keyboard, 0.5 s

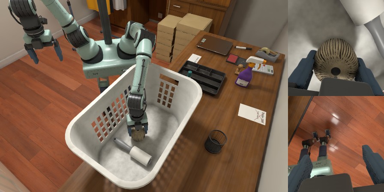R -425 482 652, 0 100 0, -98 0 -20, 94. L -32 811 475, 2 100 -8, -98 0 -18, 71. Camera 865, 0 75 67, 100 0 0

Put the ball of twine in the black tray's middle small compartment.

L> d14 r76 w15 q3 x10
